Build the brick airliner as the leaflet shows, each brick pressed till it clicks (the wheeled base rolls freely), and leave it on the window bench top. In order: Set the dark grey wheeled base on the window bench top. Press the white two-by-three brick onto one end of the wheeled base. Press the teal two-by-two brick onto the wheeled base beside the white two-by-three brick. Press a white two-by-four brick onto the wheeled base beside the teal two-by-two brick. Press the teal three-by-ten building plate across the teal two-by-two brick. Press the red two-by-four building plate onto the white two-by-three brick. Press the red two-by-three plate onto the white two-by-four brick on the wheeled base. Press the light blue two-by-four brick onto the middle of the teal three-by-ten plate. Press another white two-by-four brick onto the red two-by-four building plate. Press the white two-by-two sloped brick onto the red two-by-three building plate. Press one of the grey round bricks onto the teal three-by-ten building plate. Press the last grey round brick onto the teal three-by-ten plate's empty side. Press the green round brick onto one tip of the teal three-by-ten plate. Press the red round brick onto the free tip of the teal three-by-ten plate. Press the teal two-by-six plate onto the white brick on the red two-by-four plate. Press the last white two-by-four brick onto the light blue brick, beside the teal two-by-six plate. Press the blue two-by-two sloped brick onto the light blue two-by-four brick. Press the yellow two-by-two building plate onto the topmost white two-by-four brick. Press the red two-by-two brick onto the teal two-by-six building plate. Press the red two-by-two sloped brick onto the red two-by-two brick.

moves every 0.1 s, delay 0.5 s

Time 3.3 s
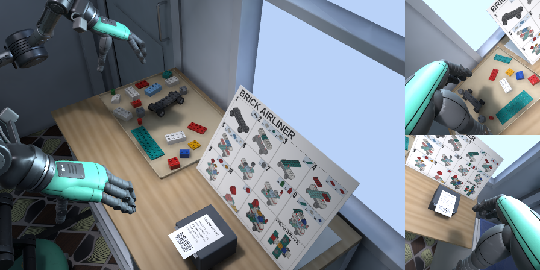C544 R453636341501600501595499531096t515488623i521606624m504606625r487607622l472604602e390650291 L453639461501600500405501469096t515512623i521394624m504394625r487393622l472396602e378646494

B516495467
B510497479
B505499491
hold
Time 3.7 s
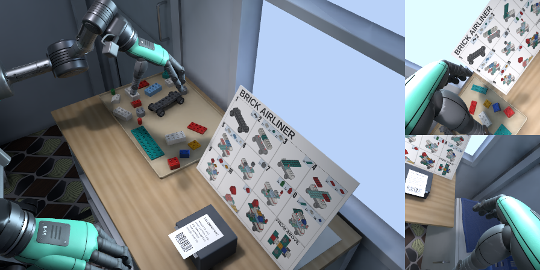C544 R454636318501600501599499515096t515488623i521606624m504606625r487607622l472604602e384650281 L474639436500600500401500485096t515512623i521394624m504394625r487393622l472396602e402646483

hold
hold
hold
hold
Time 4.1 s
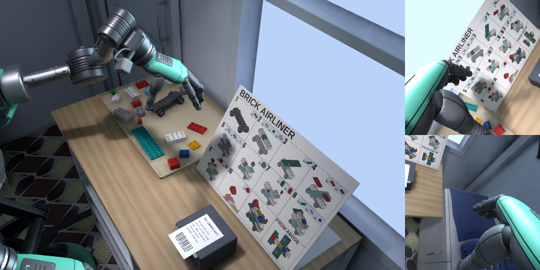C544 R453636307501600501600499506096t515488623i521606624m504606625r487607622l472604602e379650275 L483639422500600500400500494096t515512623i521394624m504394625r487393622l472396602e418646474

hold
Li498500500m500512501r500507501l500501501
Li496500500m500543488r500533498l502518507
Li495500500m501559464r502562474l505549500
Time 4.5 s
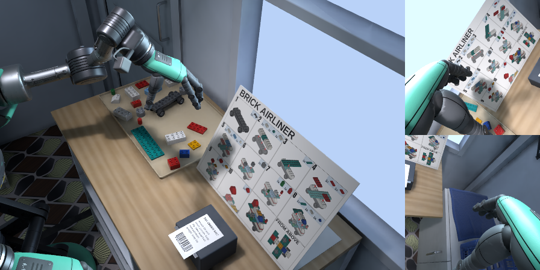C544 R453636307501600501600499506096t515488623i521606624m504606625r487607622l472604602e379650274 L482639423501600500400501494096t515512623i521394624m504394625r487393622l472396602e418646474

Lm502546454r502556453l507563475
Li498500500m502522464r503533451l505546452
Lr502508470l504519460
Lm501502493r500501490l500501479
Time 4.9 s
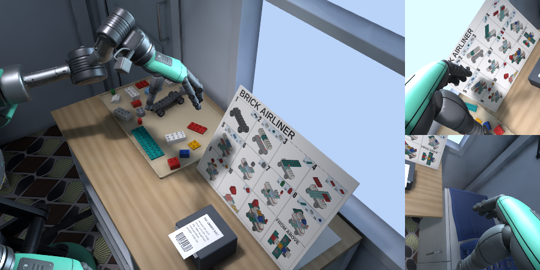C544 R453636307501600501600499506096t515488623i521606624m504606625r487607622l472604602e379650274 L483639423501600500400501494095t515512623i519394624m504409625r487403623l472399604e419646474

Lm500500495l501500496
Rt504502501i500502499 Lr500500498l501500498
Rt531521502i501510496m500507499r500502499 Ll501500498
Rt556551491i503526485m500518496r499512496l498504498 Lr500500498
